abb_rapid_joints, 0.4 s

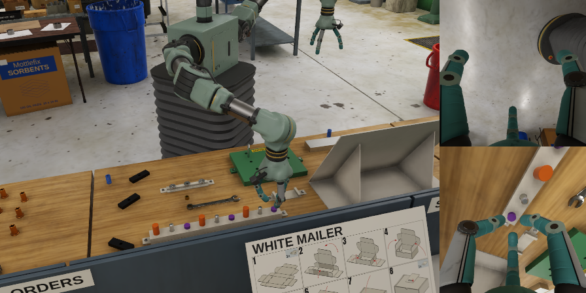R joints 101 50 -123 60 -96 87 24, 568 -481 66, 0 0 -100, -71 70 0, 29, tips 0 -22 147, 19 11 146, -19 11 147. L joints -10 120 5 106 -89 92 -100, 375 476 235, 0 0 -100, 0 -100 0, 142, tips 0 82 147, 71 -41 147, -71 -41 147. Torso joints 368. Base. Camera 916 -1309 788, -46 72 -52, 85 52 -3
T_ROB_R: MoveAbsJ [101.1,49.6,-122.8,59.9,-95.9,86.7,24.5], vmax, fine, tool0;
T_ROB_R: g_MoveTo 28.6;
T_ROB_R: Set_thumb [0.0,-22.5,146.5];
T_ROB_R: Set_index [19.4,11.1,146.5];
T_ROB_R: Set_middle [-19.0,11.4,146.6];
T_ROB_L: MoveAbsJ [-9.5,120.5,5.1,106.2,-89.4,91.7,-100.3], vmax, fine, tool0;
T_ROB_L: g_MoveTo 142.1;
T_ROB_L: Set_thumb [0.0,82.0,146.6];
T_ROB_L: Set_index [71.1,-41.0,146.5];
T_ROB_L: Set_middle [-71.1,-41.0,146.5];
Set_torso [367.8];
Set_base [0.0,0.0,0.0];

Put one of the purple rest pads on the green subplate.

T_ROB_R: MoveAbsJ [100.0,49.5,-122.5,59.5,-95.7,85.7,24.5], vmax, fine, tool0;
T_ROB_R: Set_thumb [0.0,-22.5,146.9];
T_ROB_R: Set_index [19.3,11.6,146.7];
T_ROB_R: Set_middle [-19.3,11.6,146.7];
T_ROB_L: MoveAbsJ [-9.6,120.5,5.1,106.2,-89.4,91.7,-100.3], vmax, fine, tool0;
Set_base [0.0,0.1,0.0];
